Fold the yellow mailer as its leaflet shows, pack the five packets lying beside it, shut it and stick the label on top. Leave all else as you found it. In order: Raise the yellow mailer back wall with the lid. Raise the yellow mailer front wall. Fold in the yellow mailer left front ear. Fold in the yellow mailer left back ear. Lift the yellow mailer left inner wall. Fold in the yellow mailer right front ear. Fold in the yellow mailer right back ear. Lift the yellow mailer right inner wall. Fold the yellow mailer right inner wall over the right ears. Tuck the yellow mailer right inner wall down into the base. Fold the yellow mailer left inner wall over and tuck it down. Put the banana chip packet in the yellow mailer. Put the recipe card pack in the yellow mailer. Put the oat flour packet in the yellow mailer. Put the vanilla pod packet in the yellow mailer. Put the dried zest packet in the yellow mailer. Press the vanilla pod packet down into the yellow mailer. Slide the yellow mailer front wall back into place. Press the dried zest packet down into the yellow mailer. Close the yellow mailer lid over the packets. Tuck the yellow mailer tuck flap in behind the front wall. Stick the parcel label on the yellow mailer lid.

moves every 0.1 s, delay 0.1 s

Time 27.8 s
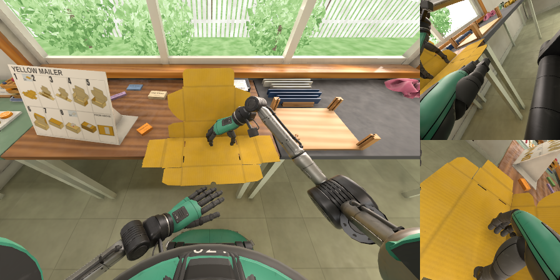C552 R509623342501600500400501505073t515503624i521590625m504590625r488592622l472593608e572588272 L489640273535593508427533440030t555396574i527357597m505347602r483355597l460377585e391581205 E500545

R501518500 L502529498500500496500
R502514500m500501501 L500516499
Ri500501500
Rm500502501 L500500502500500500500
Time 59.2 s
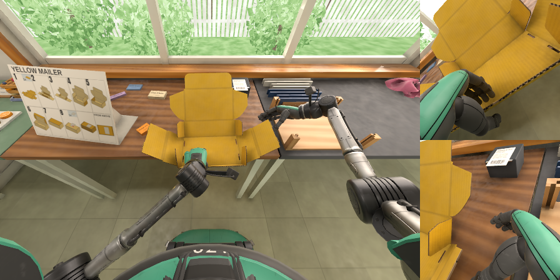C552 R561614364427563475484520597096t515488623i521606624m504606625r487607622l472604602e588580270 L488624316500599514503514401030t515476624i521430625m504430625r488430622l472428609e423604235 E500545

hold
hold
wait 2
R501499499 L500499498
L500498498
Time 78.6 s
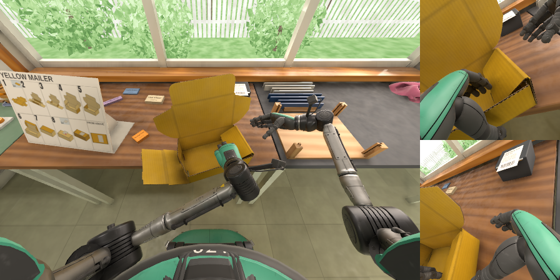C552 R548610352412540475483523596096t515488623i521606624m504607625r487607622l472603603e586590257 L516617317512596524525521405073t515497624i521409626m504410625r487409622l473407608e442603251 E500545

hold
Li500500499
hold
hold
hold
Li500501500
hold
hold
hold
hold
Li500502501
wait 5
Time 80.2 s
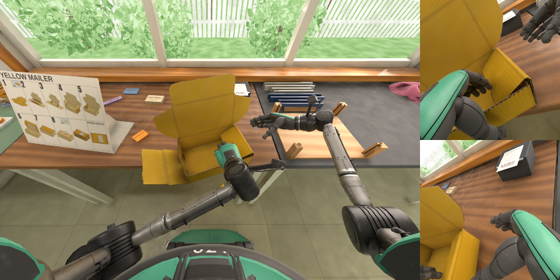C552 R548610352412540475483523596096t515488623i521606624m504607625r487607622l472603603e586590257 L516617317512596524525521405073t515497624i521410625m504410625r487409622l473407608e442603251 E500545

Li500502500
hold
Li500502499
hold
hold
hold
hold
Li500500501
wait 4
R503497499510489498500t500507502i500494502m500498500r500498500l500498501 Li500499500
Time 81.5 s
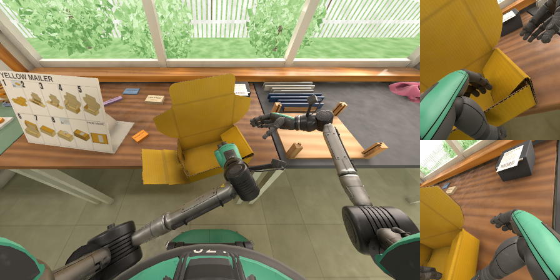C552 R548610352412540475483523596096t515488623i521606624m504607625r487607622l472603603e586590257 L516617317512596524525521405073t515497624i521410626m504410625r487409622l473407608e442603251 E500545

R506494498521478495500t500512502i500488502m500492500r500492500l500493503
R508493498525474494500t500515501i500485501m500488500r500488500l500490505
R508493497525473494500t500511500i500489500m500488500r500489500l500489504
R507493496525474494500t500508499i500492499m500488500r500489500l500488502
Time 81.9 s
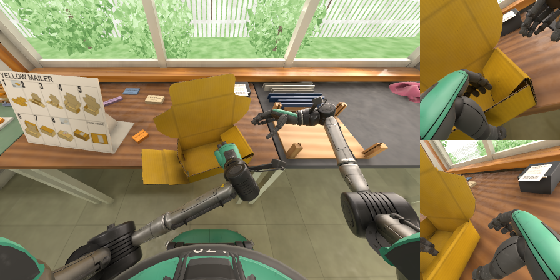C552 R552608351425556463454497589078t515502625i521592626m504597625r487597622l473593608e586586264 L516617317512596524525521405073t515497624i521410626m504410625r487409622l473407608e442603251 E500545

R506492495525475494500t500510500i500490500m500488500r500489500l500489501
R502492494527476495500t500513500i500489500m500488500r500489500 Li501499499
R498493492529478498500t500511500i500489500m500488500r500489500l499496500
R492494490531482502500t500504500i500498500m500499500l500499500
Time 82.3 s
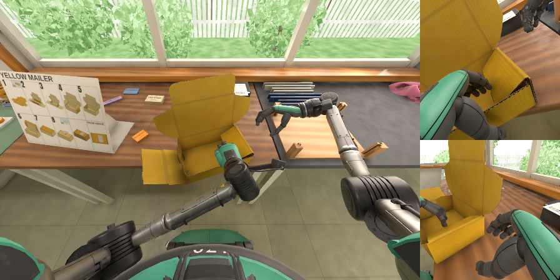C552 R554606348445576466425472560052t515514625i521580626m504582626r487583622l473581609e586581271 L516617317512596524525521405073t515497624i521409625m504410625r487409622l473407608e442603251 E500545

R487494489532485506500t501519497i500490499m500495499r500494500l500497500
R483494488532486509500t500501500i500498500m500497500l500498500
R478496488530485511500t501512498i500491499m500493499
R467501488522480515500t500492501i500503500m500498500 Li500501501
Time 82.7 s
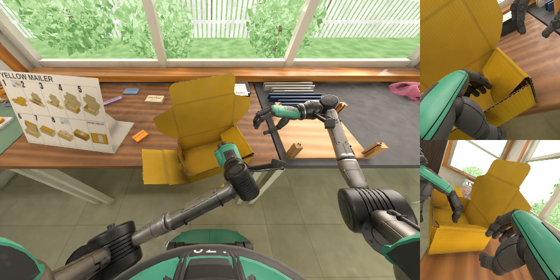C552 R547604345443582492419445521035t515525624i521573625m505576625r487576622l473578609e584586266 L516617317512596524525521405073t515497624i521408625m504410625r487409622l473407608e442603251 E500545

R458506489513476516500
R463508492506481508500
R474508495502489498500
R482508495502494490500
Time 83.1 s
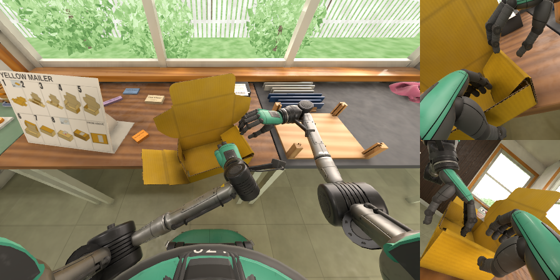C552 R532606340434574489427433488041t515519624i521575625m504575625r487576622l473578609e576587270 L516617317512596524525521405073t515497624i521409626m504410625r487409622l473407608e442603251 E500545

R485509495503497484500
R489509496504499480500 Li500501500
R492509498505500479500
R494510498505500478500
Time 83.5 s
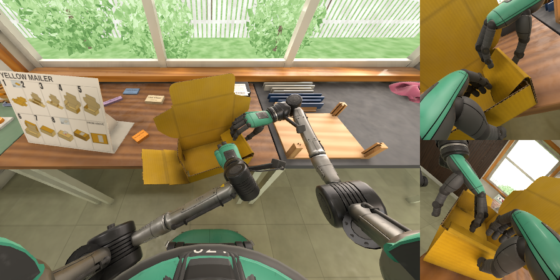C552 R527610339455588490413453481042t515518624i521575625m504575625r487576622l473578609e575588270 L516617317512596524525521405073t515497624i521409626m504410625r487409622l473407608e442603251 E500545

R495511498505500479500t500501500 L500500499
R495510499505500480500 L498498496
R496510499504500481500m499500500 L496496493
R496510499504500482500 L496495492
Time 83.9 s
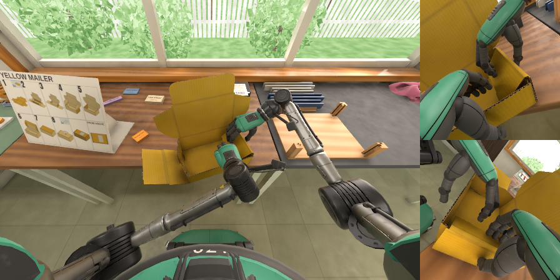C552 R525615338481598496404480479042t515518625i521575625m505576625r487576622l473578609e577587270 L516616317512596524525521405073t515497624i521410626m504410625r487409622l473407608e441603251 E500545

R496509499504500484500m499499500 L496496492i500499500
R498506500503500490500m500498500 L498498495
hold
L500500500
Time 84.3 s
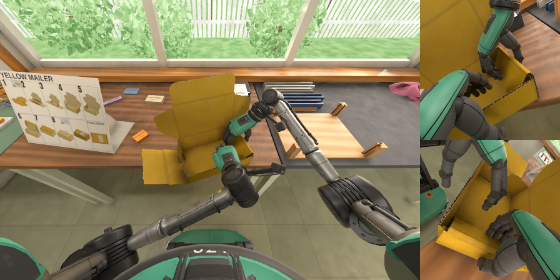C552 R525619338503600501402503479043t515518625i521575625m504576625r487576622l473578609e577586272 L514615314512596524525521405073t515497624i521409626m504410625r487409622l473407608e440603249 E500545

Rm500497501
Rt500503500i500498500m500499500r500496500l500498500 L500498500
R501501500500499498500t500505500i500496500m500501500r500494500l500496500 L499488498
R502502500500498497500t500501500i500496500r500494500l500496500 L499478496
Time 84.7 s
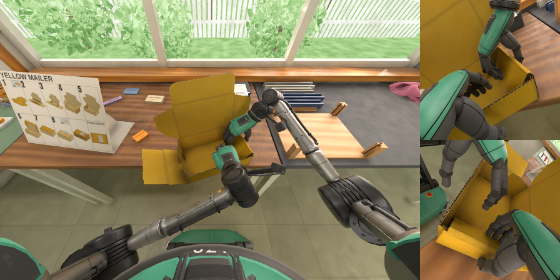C552 R525619338503600501402503479041t515519625i521574625m504576625r487574622l473577609e577586272 L514614313511596524525521405073t515497624i521409626m504410625r487409622l473407608e440603249 E500545

R502503501500497497500t500501500i500501500m500499500r500499499l500496500 L501475495501504501500
R501503501500497498500t501518496i500493499m500494499r500496499 L505477497503509503500e499497512
R501503501501497498500t502524494i500490498m500493499r500496499 L509485500504513504500e495496513
R502503501501497497500t501519495i500491498r500497500 L511494502504515504500e492496511
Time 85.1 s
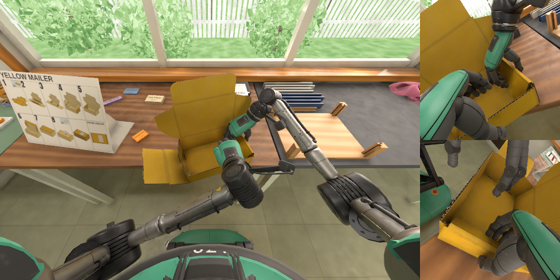C552 R526620339507600502404507474033t515524624i521572625m504574625r487571621l473572609e576585273 L516604312511596526515524404073t515497624i521409626m504410625r487409622l473407608e441602252 E500545

R502502501501497497500t501515496i500488497m501494498r501496499l500496500 L513499502504517504500
R501502501500497497500i499487497m501493498r501495499 L513501502504517504500
R501502501501497497500t500513497i499487497r501495499 L513502503505517504500
R502503501501498497500t500514496i499486497r500496499l500498500 L513502504505517504500
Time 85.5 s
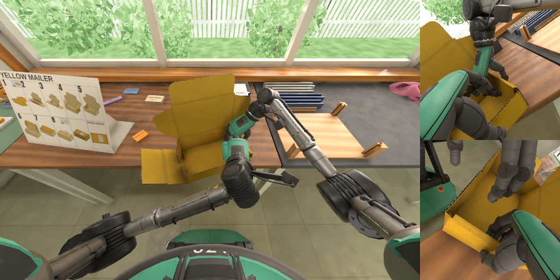C552 R526621339511599503405512470022t517531622i521568625m504569624r488568621l473569609e576584274 L521604313512595529490531405073t515497624i521409626m504410625r487409622l473407608e438601257 E500545

R503503501501500496500t500516495m500495499r500496499l500498500 L513502504505516504500
R503503501501500496500t500517494i500485496m500495499 L512503504504515504500
Rt500518494i500485496m500494499l500498500 L508502503502510502500
Rt500519493i500485495r500497500
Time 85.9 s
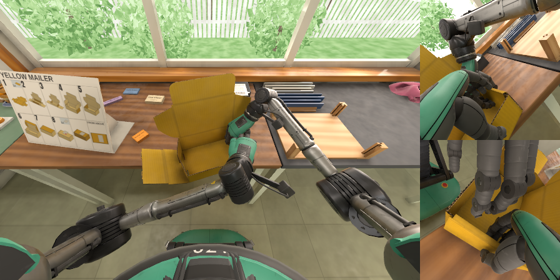C552 R527621340516599505406517469019t516533622i521566625m504567624r488565620l473567609e576583275 L527604315513593533466535413073t515497624i521409626m504410625r487409622l473407608e434599261 E500545

Rt500520493i500484495m500494499
Rt500522492i500483495m500493498r500496499l500499500 L500499500500500500500
hold
Rt501524491i499482494m500492498r500495499l500498500
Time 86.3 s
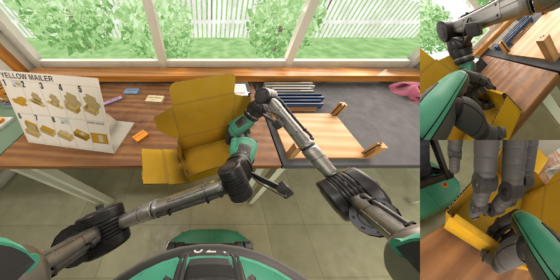C552 R527621340516599505406517469017t516534623i521565625m504566624r488565621l473565609e576583275 L527604315514593533465536413073t515497624i521409626m504410625r487409622l473407608e433598261 E500545

Rt501525490i499481494m500492498
Rt501527489i499480493m500491497l500498500
L501500500
Rt501529487i499479492m500491497r501495498 L501500501
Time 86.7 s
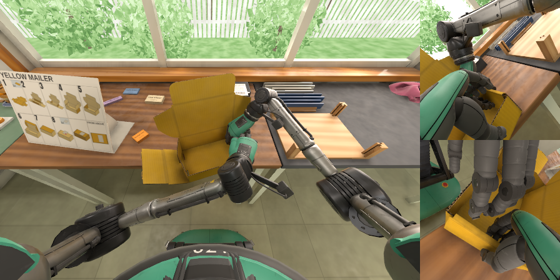C552 R527621340516599505406517469016t516534623i521565625m504565624r487564621l473564609e576583275 L527604315514593533465536413073t515497624i521409626m504410625r487409622l473407608e433598261 E500545

hold
Rt502531486i499478492m500490497r501494498l500499500
hold
Rt502533485i498477491m501490496r500495499
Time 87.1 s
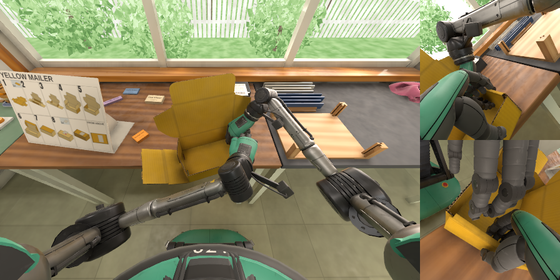C552 R527621340516599505406517469015t516534623i522564625m504565625r488563621l473563609e576583275 L527604315514593533465536413073t515497624i521409626m504410625r487409622l473407608e434598261 E500545

Rt502533484m501490496
Rt502534483i497476490m501489496
Rt502535482r501494498
hold
R501503501t504536481i503476489m500489495
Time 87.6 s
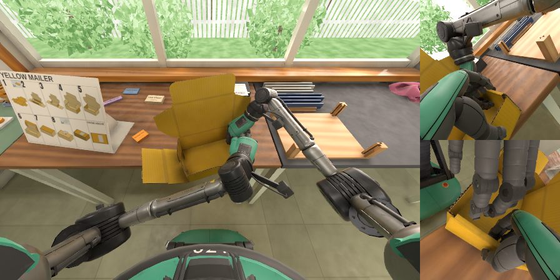C552 R527621340516599505406517469014t515535623i516563625m504564625r488562621l473562609e576583275 L527604315514593533465536413073t515497624i521409626m504410625r487409622l473407608e433598262 E500545

hold
hold
hold
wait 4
R500505501501501498500t502519493i503487496m500495498r500498499
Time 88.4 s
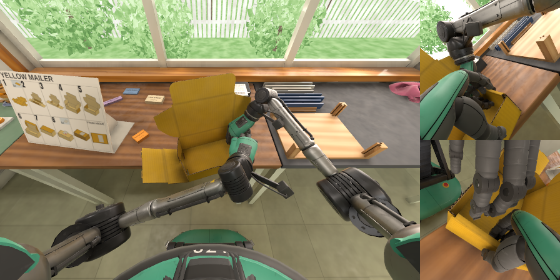C552 R527621340516599505407517469013t514535623i516562624m504563624r488562620l473562609e576583275 L527604315514593533465536413073t515497624i521409626m504410625r487409622l473407608e434598262 E500545

R499507501501501497500t500499500i500499500m500499500r500499500
R499508500501501497500i499501500m500501500r500501500l500501500
R500510500501501497500t500500499i499502500m500502500r500502500l500502500
R501509501501500497500t500501499i499502500m500503500r500503500l500503500
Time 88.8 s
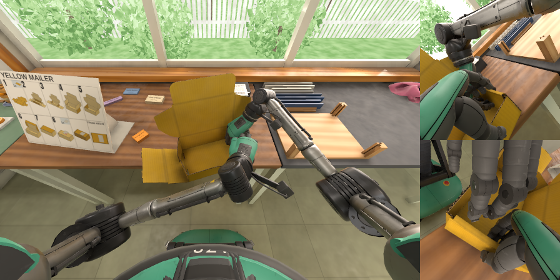C552 R527622340519598506407520469018t515531624i516564624m504564624r488562620l473562609e576584275 L527604315514593533465536413073t515497624i521409626m504410625r487409622l473407608e434598262 E500545

R501507500501500497500t500501499i499501500m500502500r500503500l500503500
hold
R500502499
Rm500499500
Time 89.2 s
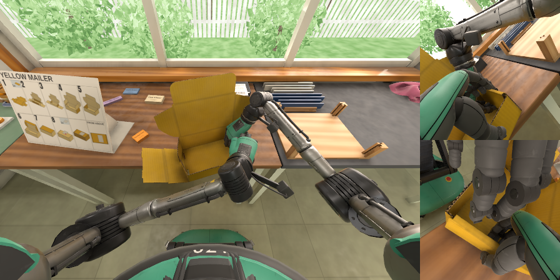C552 R527624339522597508408524470023t514529623i515567625m503567624r488566620l473566609e576584275 L527604315514593533465536413073t515497624i521409626m504410625r487409622l473407608e434598261 E500545

Rt501502500i506500500m501501500r499498501
Rt502511498i505495499m501498500
R501501500t504525491i504487496m501494498
R501501500499500501500t505538482i500478493m500489497r501495499
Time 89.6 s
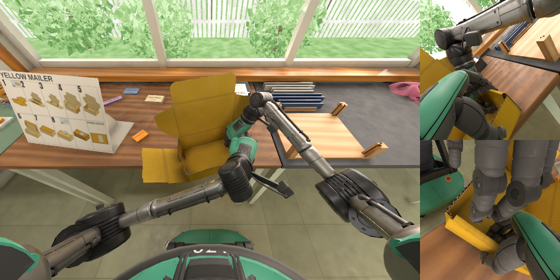C552 R527624339523597508408524470021t515531623i520567625m504567624r487565621l473566609e576584274 L527604315514593533465536413073t515497624i521409626m504410625r487409622l473407608e433598261 E500545

R500500500499500502500t505536482i500478492m500490496r501493498
R500499500499500503500t504529485i500477491m500489496r501492497l499498500
R501500501t504527486i500476491m501488496r501492497l499497500
R501500501499500502500t504527485i499476490l500496500
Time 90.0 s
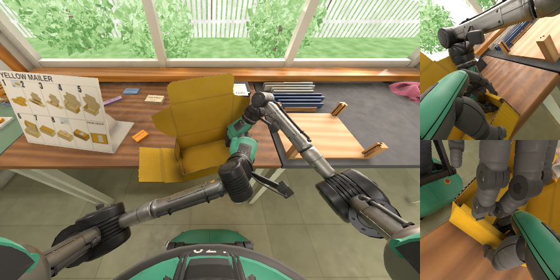C552 R527624339519598506407520469006t516542620i522563624m504563623r488562621l472565609e576584274 L527604315514593533465536413073t515497624i521409626m504410625r487409622l473407608e434598261 E500545

R501499500499500502500t504528485i498476490m501489496
R501500500500500502500t503530484i496475489m500489496l500497500
hold
Rt502532482i492476488r500496499
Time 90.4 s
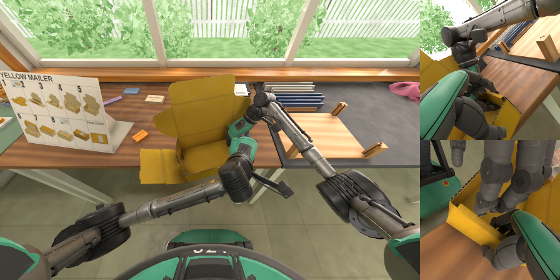C552 R527625340516599506406517469004t518540621i528560624m505560624r488559620l473561609e576584274 L527604315514593533465536413073t515497624i521409626m504410625r487409622l473407608e433598261 E500545

R500500500
hold
Ri497477489r501495498
L500500500
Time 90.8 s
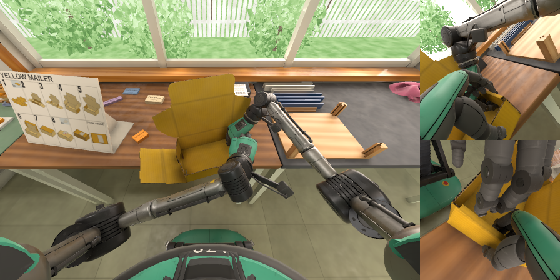C552 R527624340516599506407517469004t516540621i521560624m504560624r488559620l472560609e576584274 L527604315514593533465536413073t515497624i521409626m504410625r487409622l473407608e433598261 E500545

hold
Ri495475488r500496499
hold
hold
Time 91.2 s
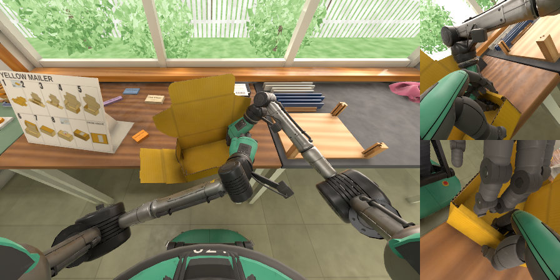C552 R527624340516599506406517469004t517540622i522560624m504560624r489559620l472560609e576584274 L527604315514593533465536413073t515497624i521409626m504410625r487409622l473407608e433598261 E500545

Rt505532482i500479490r500495498
Ri501480491
hold
R500501500500501500500i499478490r501495498
R502501503500504500500 L499500503500503500500
R503501506500507500500 L497500507500506500500
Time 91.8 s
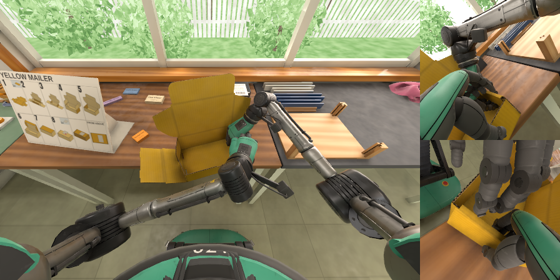C552 R527624340516599505406517470004t517540622i523559624m504560624r489558620l472560609e576584274 L527604315514593533465536413073t515497624i521409626m504410625r487409622l473407608e433598261 E500545

R504501507500508499500i495477489 L496500509500508500500
R504501507500508499500 L495500509500508500500e484493508
R503501508500508500500 L496500509500508500500
R503501508500508500500 L496500509500508500500
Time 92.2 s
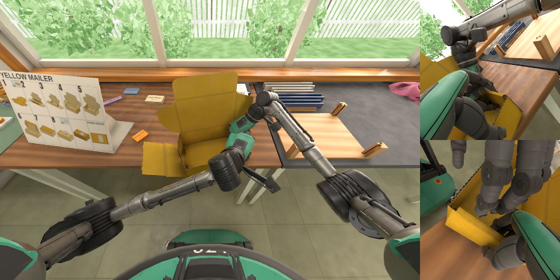C552 R529624343517599503403517480004t517540622i523558624m504559624r489559620l472560609e576584274 L526604319517593531455536418073t515497624i521409626m504410625r487409622l473407608e428596264 E500545

R504501507500509499500 L496501508500508500500
R504501507500509499500 L496500508500507499500
R504501508500508500500 L496500509499507500500
R503501507500508500500 L496499508499507500500
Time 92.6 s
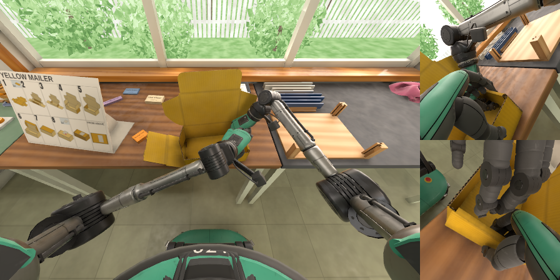C552 R530624346517599501402517492004t517540622i523558624m504559624r489559620l472560609e576584274 L524605322521593529446536424073t515497624i521409626m504410625r487409622l473407608e423593267 E500545

R502501504 L497499505500505499500
L499500502
L500500500500500500500
hold
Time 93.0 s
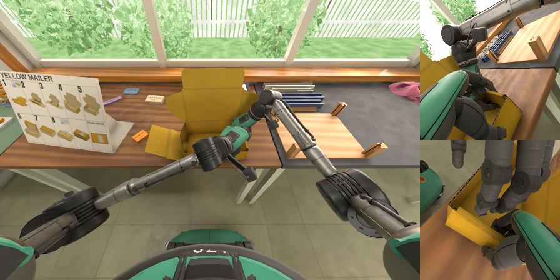C552 R531624347517599500401517497004t517540622i523558624m504559624r489559620l472560609e576584275 L524604324523593528441536428073t515497624i521409626m504410625r487409622l473407608e420591268 E500545

hold
Rt504526487i497483492m500493497r500496499 L502509499
Rt501509497i498494498m500498499r500499500 L503518497500499500500
Rt500499500i501500500m500501500r500501500l500501500 L501518498
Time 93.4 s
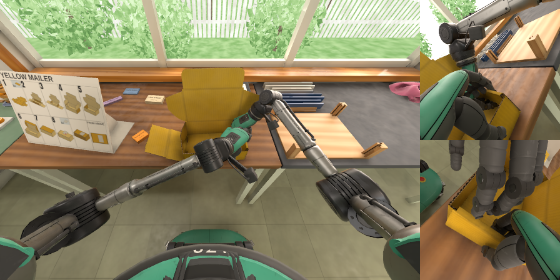C552 R531624347517599500401517497004t517539622i522558624m504559624r489559620l472560609e576584275 L524607323522593528442536427073t515497624i521409626m504410625r487409622l473407608e420592268 E500545

Ri501501500 L500513499
L499512500
L499513500i500502500
hold
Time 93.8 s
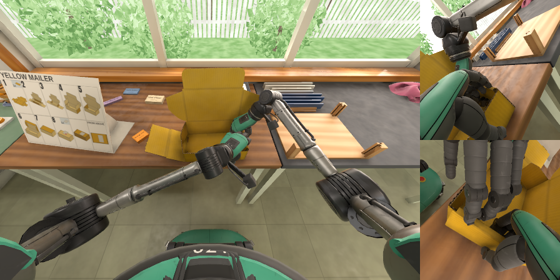C552 R531624347517599500402517498009t517537622i523560624m504561624r489560620l472561609e576584275 L524612323524593529442537427075t515497624i521405625m504410625r487409622l473407608e420594265 E500545

Rt499500500i498500500m500502501r499502501l500499500 L499509501i499507501
Rt500507498i498497499m500500501 Li498509501
Rt501514496i498493498m500497500r499500500 Li498511501m500499500
Rt501515494i499491497m500495498 Li498512501
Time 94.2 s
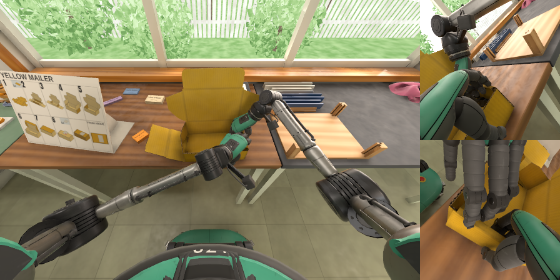C552 R531625347517599500402517498008t516538622i521561624m504562625r488562621l472560609e576584275 L524612323524592530442538428076t515497624i522403624m504410625r487409622l473407608e420594264 E500545

R500500501t501513496 Li498513502m501498500
Rt501508498i500494499m500497499l500499500 Li498514502
Rt501505499i500496499 Li498516502m501497500
R499500502t500502500i500498500m500499500r500501500 Li497517501
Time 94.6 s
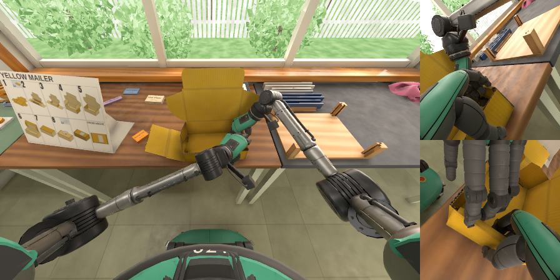C552 R531624347517599500402517498006t516539623i521560625m504561624r488561621l473560609e576584275 L524612323524592530443538428075t515497624i522403624m504411625r487409622l473407608e420594264 E500545

Rt500501500i500499500r500501501 Li497518501
Rt499499500i499500500m500501500 Li497519501m501496500
Rt499499500 Li497520501
Ri500499500m500499500l500499500 Lm502495500
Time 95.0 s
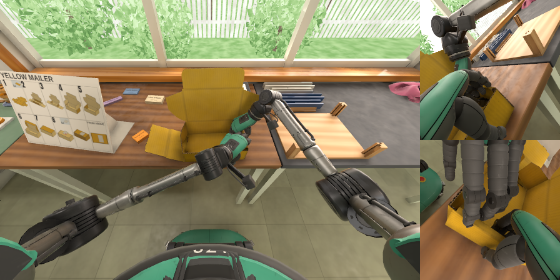C552 R531624347517599500402517498008t516537623i521560625m504561625r488562622l473559609e576584275 L525612323524592530443538428075t515497624i522404624m503411625r487409622l473407608e420594264 E500545

Rt499500500m500499500 Li497521501
Rt499500500i500499500 Li497522501m502494500
Rt499499500l500499500 L498509500i497523501
Rt500499500 L498511500i497524501m502493501
hold
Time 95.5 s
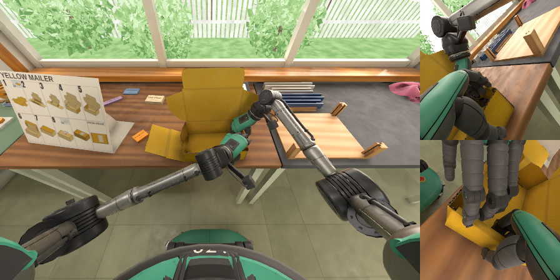C552 R531624347517599500402517498010t515536624i521560625m504561625r488562622l473558609e576584275 L525612323525592530443539428074t515497624i522405625m503412625r487409622l473407608e420594264 E500545

Li497525500m503492500
Rt500496500i500501500m500501500l500507500 L498512501i497526500m503491500
Rt500496501 Li497527500
Rt500497501i500502501m500501501 Li497528499m503490500
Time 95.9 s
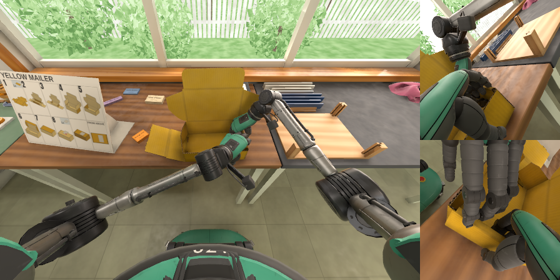C552 R531624348517599500402517498013t515534624i521561625m504562625r488562622l473561609e576584275 L525612323525592531443539428074t515497624i522405625m503412625r487409622l473407608e420594264 E500545

Ri500501500 Li497529499
Lm504489500
L498511500t500499500i497525500m503493500
Rt500495500i500505500m500505500r500506500l500505500 L496496499498500502500t500493500i498508501m501504500r500505500l500506501
Rt500491500i500508500m500510499r500509500l500509500 L492472497499500501500t500487500i499504500m501511500r500511499l500511501e493492510
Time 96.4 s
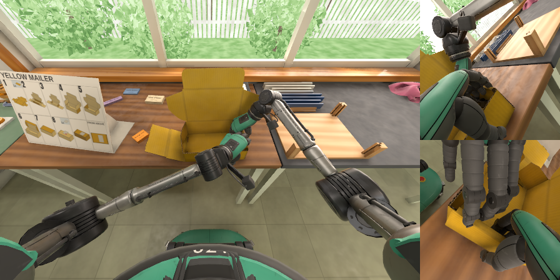C552 R531624348517599500402517498016t515532625i521563625m504563626r488562622l473565609e576584275 L525612323525592531443540428074t515497624i522406625m503412625r487409622l473407608e420594264 E500545

R500500501i500508500m500510499 L485455504499499499500t500487500i500499500m500512500r500511499l500511501e489487516
Ri500505500m500505500 L477450517499499497500t500499500i501500500m499500500r500505500l500503500
Ri500503500m500500501 L471454526498499497500t501489499i500511500m500500499r500504500l500502500
Rm500498500 L467457530497498496500t500499500i500502500m500503500l500503500
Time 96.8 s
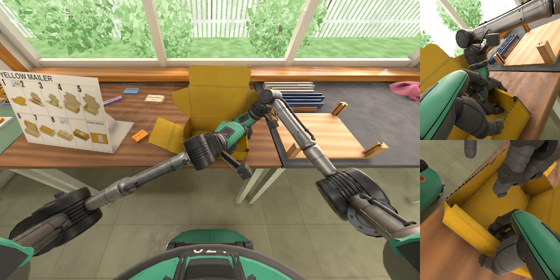C552 R531624347517599500402517498034t515523625i521572626m504573625r488571622l473573609e576584275 L518596326527591530445540427055t515485624i521410626m504422625r487419621l473418609e415589268 E500545

L464461531497497496500t500497500i500504500m500505500r500505500l500504500
Ri500499500 L460464530498497495500t499500501i500505500m500504501r500503500l500503500
Ri500498500 L456467528498497494500t500499500i500508499
Ri500497500 L452471525497496494500t500490499i500504500m500503500
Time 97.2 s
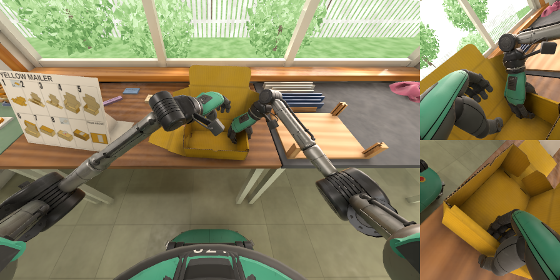C552 R531624347517599500401517498035t515523625i521573626m504571625r488571622l473574609e576584275 L503579339531591528450541424047t515482624i521417626m504424625r487424621l473422609e406581273 E500545

L448478521496496494500t502472493i500511499m500507498
L444485517496496493500t500499500i500501500m500500499e465481480
Ri500498500 L441494511496495492500t500510501i500501500m500497500
L439503504496494491500t499517503
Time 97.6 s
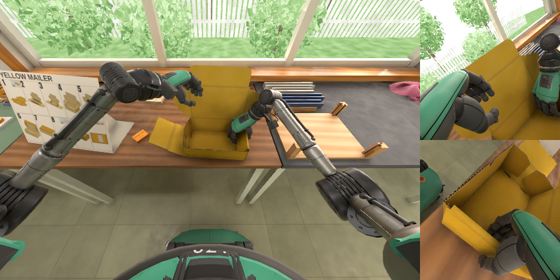C552 R531624347517599500401517498034t515523625i521572626m504571625r488571622l473574609e576584275 L481569348538589525458541419021t516464621i521428625m504429624r487424621l473422609e392572268 E500545

Ri500497499 L440514497496494490500m500498501
Rt501500499 L443521491495495490500
L447527487495494491500
L451532484495494490500
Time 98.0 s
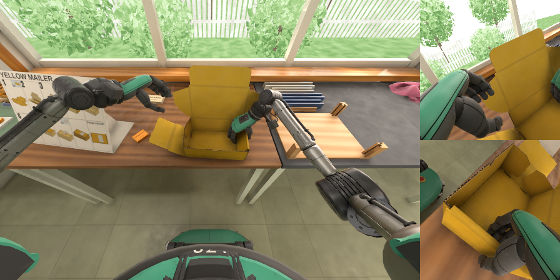C552 R531624347517599500401517498033t515522624i521571625m504571625r488571622l473574609e576584275 L456574348549584523470541414041t515481624i521425625m504425625r487424621l473422609e377564249 E500545

L459532482495495491500e481456467
Ri500499500r500499500l500498500 L468529485495495492500e490471478
Rt500507499i500497499m500498499r500495500l500494500 L476527486496495492500e500504477
Rt501514498i500493499m500496499 L476529484495495491500
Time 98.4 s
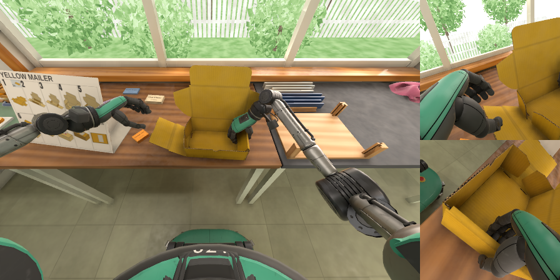C552 R531624347517599500401517498033t516522624i521570625m504571625r488571622l473573609e576584275 L439587341558579521482538409042t515481624i521425625m504425625r487424621l473422609e369549235 E500545

Rt501517496i500491498m500496499 L471538479493493488500
Rt501512498i500493499 L470543477491491483500
Rt500504499m500497500r500497500l500497500 L476541480488488477500
Rt499498501i500497500m500499500r500496500 L485532487489488477500
